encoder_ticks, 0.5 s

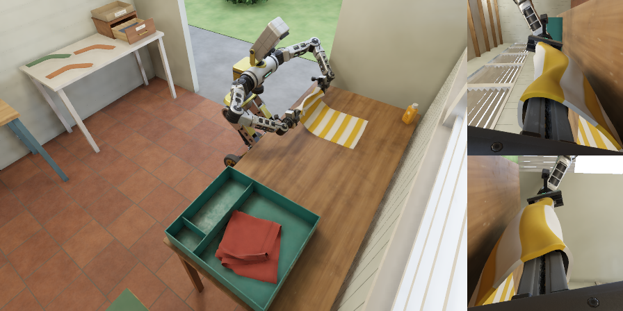R joints 105 61 -126 104 20 54 136, 421 -115 121, 0 100 0, -25 0 97, 3. L joints 105 63 -125 105 19 54 137, 418 119 120, 1 -100 0, 25 1 -97, 3. Torso joints 234. Base. Camera 944 -1368 1180, -44 51 -74, 79 61 -5
3241,2747,618,3226,2273,2665,3600,3,3240,2763,620,3237,2266,2657,3601,3,234,0,0,2048

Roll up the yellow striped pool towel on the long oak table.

3234,2739,613,3212,2277,2679,3818,1,3263,2747,576,3227,2296,2672,3796,0,235,0,0,2048
